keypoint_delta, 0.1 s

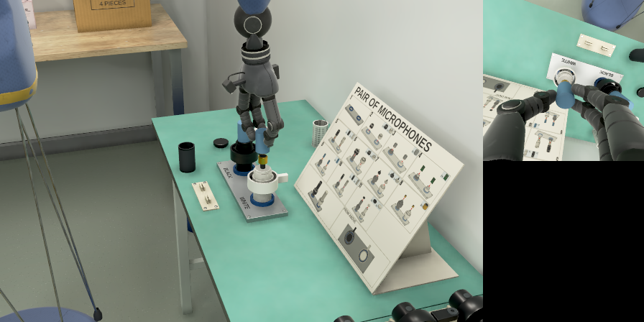R 47 587 1195, 9 99 3, -50 2 87, 23, tips 0 -23 176, 15 23 178, -15 23 178. Base. Camera 1576, 0 48 88, 100 0 0

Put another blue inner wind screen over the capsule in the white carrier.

R500502499493501514508500489t500504499i500497499m500497499
